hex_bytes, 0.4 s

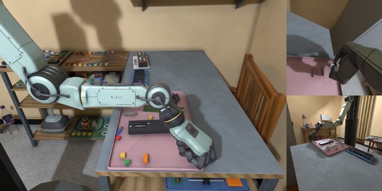R 154 536 448, 1 100 -1, 83 -2 -55, 6, tips 22 38 129, 24 74 131, 8 52 90, -14 48 80. Camera 1359, -2 52 85, 100 3 0

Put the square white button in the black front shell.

7FF7FF8747FF8007F5F36800800800800800800800800800800800800
